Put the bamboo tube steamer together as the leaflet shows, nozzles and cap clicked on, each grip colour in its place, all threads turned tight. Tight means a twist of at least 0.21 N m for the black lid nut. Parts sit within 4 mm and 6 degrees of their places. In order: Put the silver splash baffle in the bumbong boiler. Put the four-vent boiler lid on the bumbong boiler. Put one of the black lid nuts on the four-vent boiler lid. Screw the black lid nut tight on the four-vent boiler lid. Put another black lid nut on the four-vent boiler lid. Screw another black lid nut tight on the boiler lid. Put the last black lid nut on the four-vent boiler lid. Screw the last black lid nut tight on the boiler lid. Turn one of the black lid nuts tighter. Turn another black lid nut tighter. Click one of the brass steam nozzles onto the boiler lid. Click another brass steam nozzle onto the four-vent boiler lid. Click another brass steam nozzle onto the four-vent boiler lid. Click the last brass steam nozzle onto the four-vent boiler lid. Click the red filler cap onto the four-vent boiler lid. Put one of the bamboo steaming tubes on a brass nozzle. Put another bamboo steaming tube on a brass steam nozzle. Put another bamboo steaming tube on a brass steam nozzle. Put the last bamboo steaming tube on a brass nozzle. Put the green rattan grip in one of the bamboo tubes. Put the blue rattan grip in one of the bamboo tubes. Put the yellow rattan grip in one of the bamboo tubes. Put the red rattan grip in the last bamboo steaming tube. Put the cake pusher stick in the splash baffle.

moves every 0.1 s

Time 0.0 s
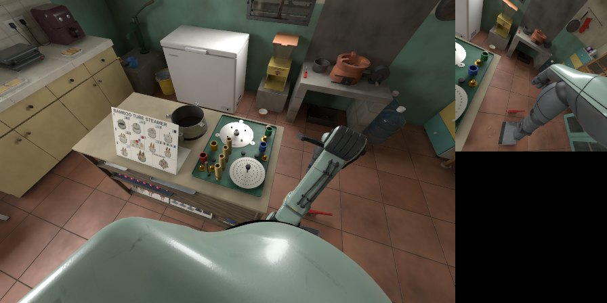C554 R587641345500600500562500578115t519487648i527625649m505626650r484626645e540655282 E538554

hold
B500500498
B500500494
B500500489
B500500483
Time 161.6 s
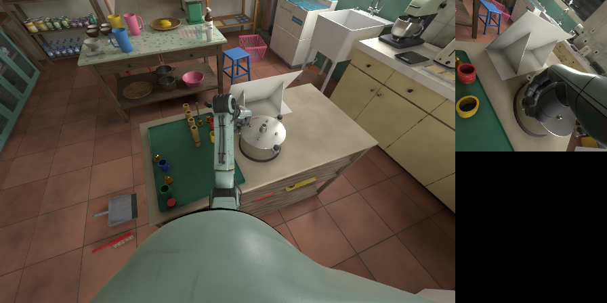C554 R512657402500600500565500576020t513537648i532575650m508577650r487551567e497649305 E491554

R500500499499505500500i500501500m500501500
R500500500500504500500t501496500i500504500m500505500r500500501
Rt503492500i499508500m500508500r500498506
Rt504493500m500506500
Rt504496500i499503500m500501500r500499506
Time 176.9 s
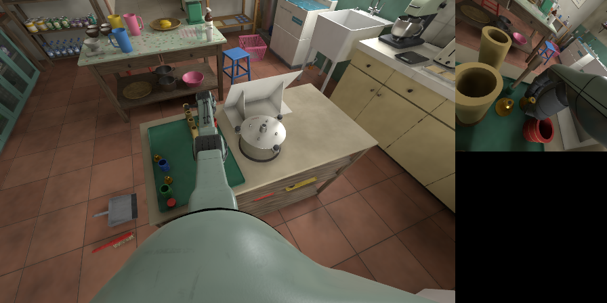C554 R470684450501600500504500600014t520538649i531572650m509570651r487548580e485614335 E491554

Rt501518494i499491497m499492495r500500496
R500498500t501515495i499493498m499493496
R501489499t501514496m500492497r500500496
R501478499
R503468496t501514496r500500497
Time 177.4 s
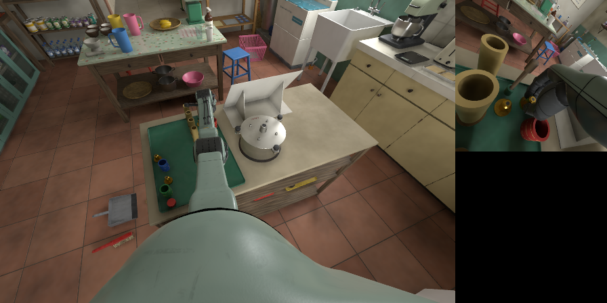C554 R470680449501600500504500600011t520540648i531570650m508570650r487548574e485617334 E491554

R505461492500501500500m499491496r500501497
R508461486t501517495i499493498r500501497
R512465481499502500500t501519494i498492497m499490495r500501497
R514469477i498491497m500489495r500501497
R517474472499501500500
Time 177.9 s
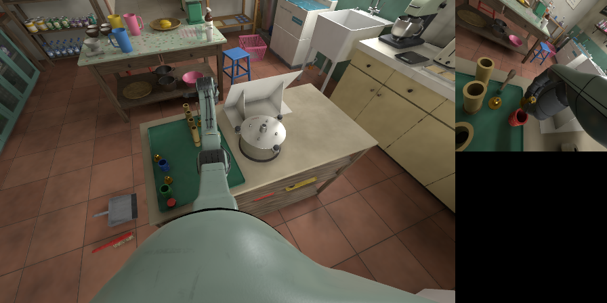C554 R475660441501600501507499600010t520540648i531570650m508570650r487550569e488626328 E491554

R520478468499502500500t502519494r500501498
R524483464499502500500
R527486459499502500500
R532489459498502500500
R537489462498502500500
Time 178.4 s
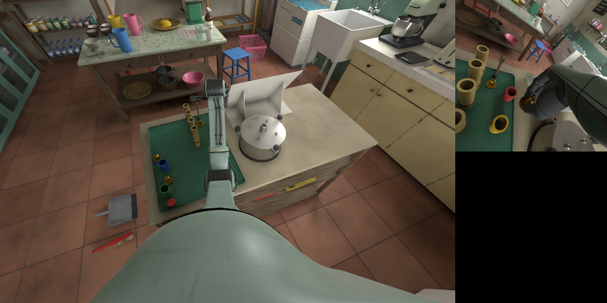C554 R489651420500600501510499599011t520540648i531569650m509570650r487551567e494640316 E491554

R541489468498502500500
R546489475498502500500
R550489485498502500500
R552489494499502499500
R553489502499502499500
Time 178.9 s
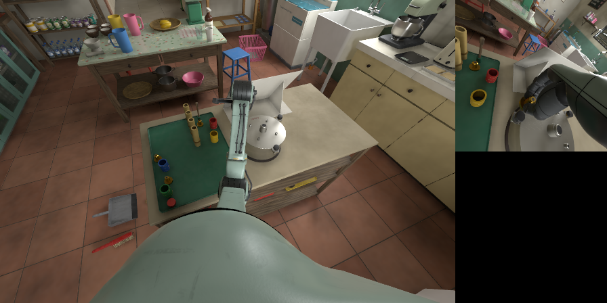C554 R515645409501600500514500599011t520540648i531570650m509570650r487551567e506643313 E491554

R553489508499503500500
R552490511
R552492513500502499500
R549499513500502499500
R545509511501502500500
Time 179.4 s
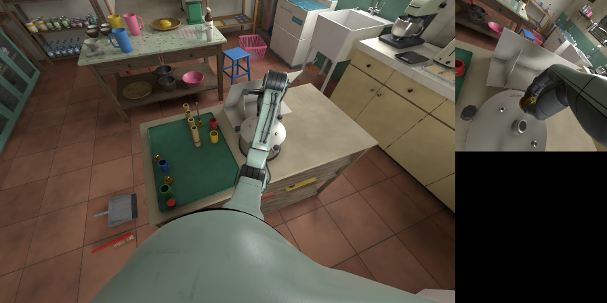C554 R543641415501600499518501598011t520540648i531570650m509570650r487551567e521634319 E491554

R531516508501502500500
R515519503
R503515501
hold
hold
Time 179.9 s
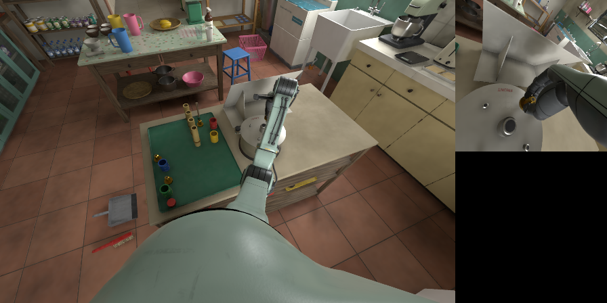C554 R552649417500600499519501598011t520540648i531570650m509570650r487551567e525634317 E491554

hold
hold
hold
hold
R500502500501500500500
R499504500502500500500
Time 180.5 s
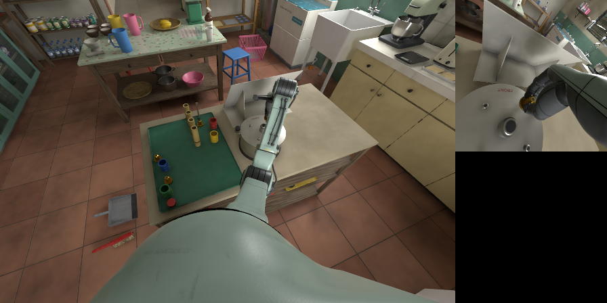C554 R552650417501600500520499598011t520540648i531570650m509570650r487551567e524635317 E491554

R499505500502500500500
R499505500502500500500
R500505500
R500505500
R500507500
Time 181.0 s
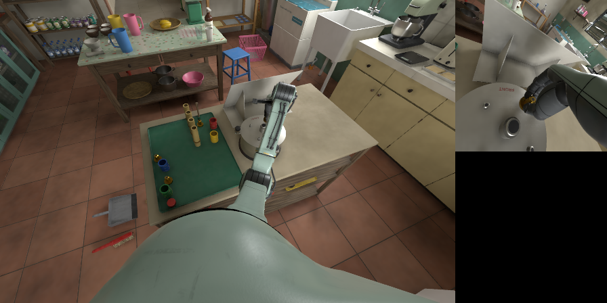C554 R552653417500600503520497598011t520540648i531570650m509570650r487551567e524637315 E491554

R500508500
R500511500
R499515500
R499515500500500500500
R500515499
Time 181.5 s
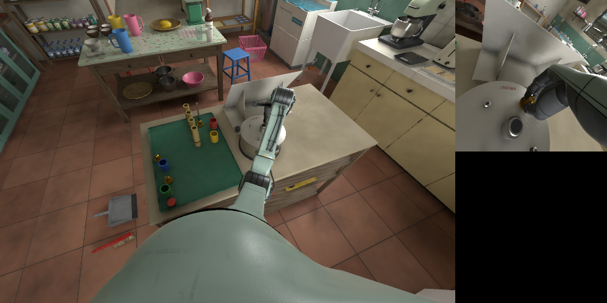C554 R552656418501600504520496598010t520540648i531569650m509570650r487551567e523638314 E491554

R500515500
R500510500
R500506499
R499502500
R499499500
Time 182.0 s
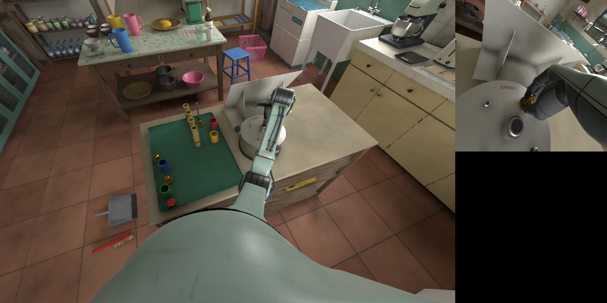C554 R552656418501600503520497598010t520540648i531569650m509570650r487551567e523638313 E491554

R499497499
hold
hold
R500499499
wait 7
Rt500513496i499494498m499492496r500501500
Rt500504499i500498499m500498499r500501500
Rt500499500i500501500m500501500r500499500
R500500500r500499500
Rt500499500i499501500
Rm500501500
Rt500497500i500503500m500503500
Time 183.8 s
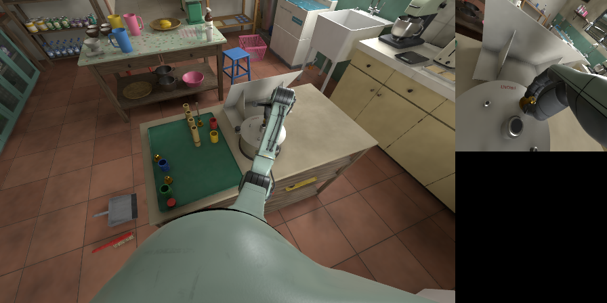C554 R552656417501600503520497598015t520538649i531572650m508572650r487551567e523638313 E491554

Rt500495500i500505500m500507500r500499504
Ri500506500m500506499r500499506
Rt499499500i500503500m500503499r500498509
Rt499501500m500499500r500499507
Ri500499500r500499506
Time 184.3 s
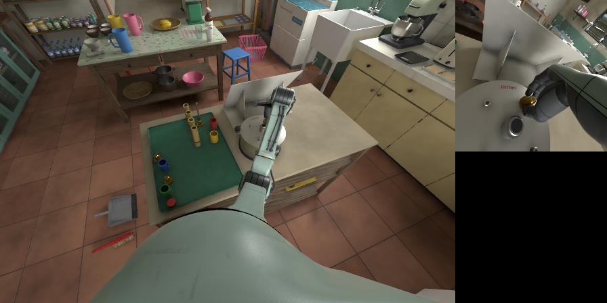C554 R552656417501600503520497598024t520534649i531578650m508578650r487548576e523638313 E491554

Rt500501500r500500503
hold
hold
R497489499t500498500i500502500m500502500
R492479498500499500500t500495500i500505500m500506500
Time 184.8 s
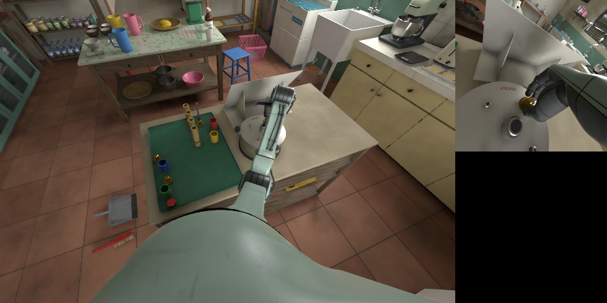C554 R551652417501600503519497598025t519534649i531578650m508578650r487548579e523638314 E491554

R479475494500497500500t500493500i500508500m500508500
R465479490499495500500i500506500
R455486488499494500500
R451493486499493500500
R450498486499493500500
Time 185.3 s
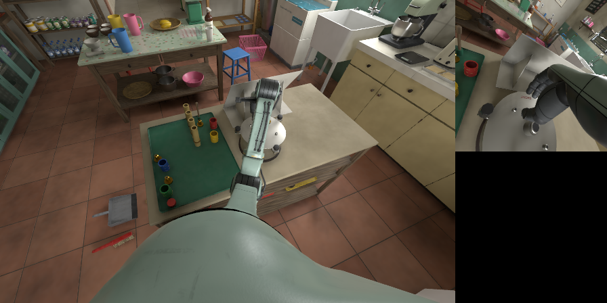C554 R530644411501600503509497600038t519528649i531585650m508585650r487548579e516640313 E491554

R449501486499493500500
R449502486499494501500
R449502486499494501500
R449502486499493500500
R449502486499493500500
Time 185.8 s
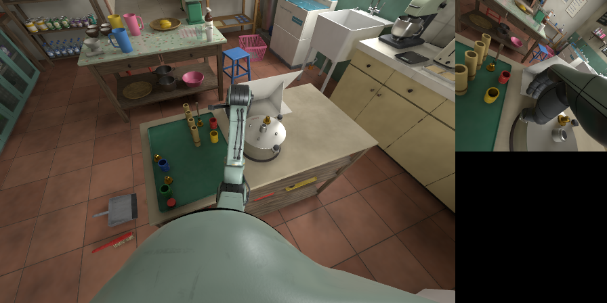C554 R502645403501600503497497600038t519528649i531585650m508585650r487548579e503646309 E491554

R449501486498494501500
R450501486499494501500
R450501486499493500500
R450502486499493501500
R450501486499494501500
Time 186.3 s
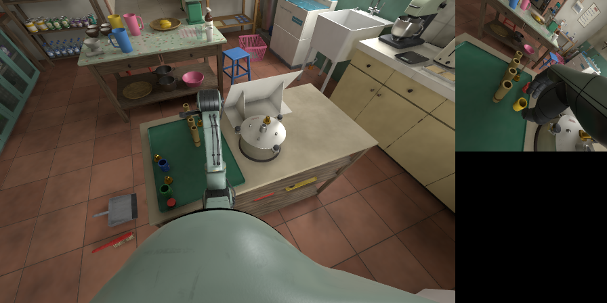C554 R474646396500600501485499599038t519528649i531585650m508585650r487548579e492649305 E491554

R450501486499494500500
R450501486500494500500
R450502486500494501500
R450502486499493501500
R450503486499493500500
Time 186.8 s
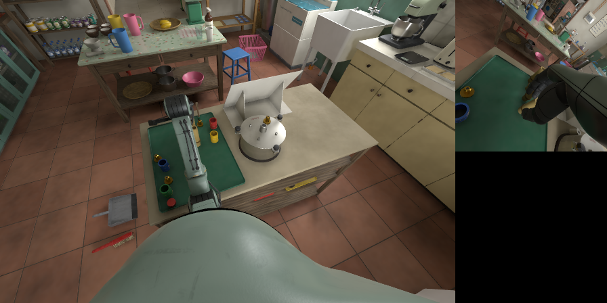C554 R446647388500600501473500596038t519528649i531585650m508585650r487548579e480649302 E491554

R451506486500494500500
R451509486500494501500
R452513487499494501500
R454517487499494500500
R457524488500494500500
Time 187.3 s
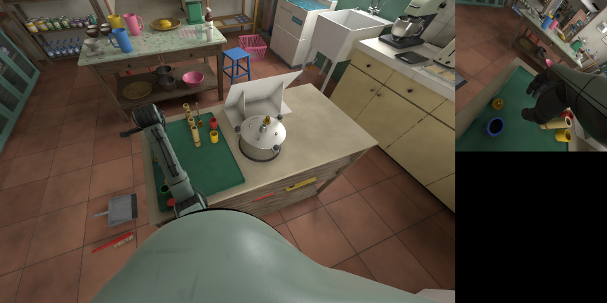C554 R419654380501600500462501593038t519528649i531585650m508585650r487548579e469649297 E491554

R462531489500494501500
R473537492500496501500
R483540495
R493533498
R498522499
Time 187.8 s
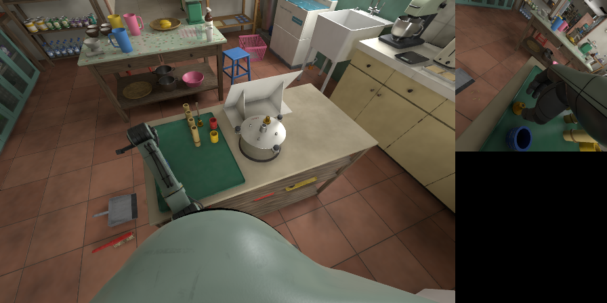C554 R408672377501600499458501591038t519528649i531585650m508585650r487548579e468653289 E491554

R501510500
R501504500
hold
hold
hold
R501506499t500505500i500497500m500496500
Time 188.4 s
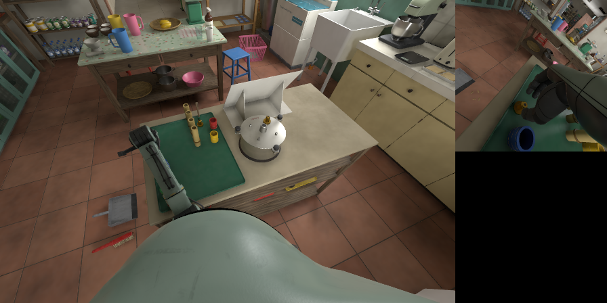C554 R408674377500600500458501591038t519528649i531585650m508585650r487548579e469654288 E491554

R501513499t500506500i500495500m500494500
R501517499t500506500i500495500m500494500
R501518499t500505500i500495500m500494500
R501516499t500504500i500495500m500494500
R500510500t500504500i500495500m500494500
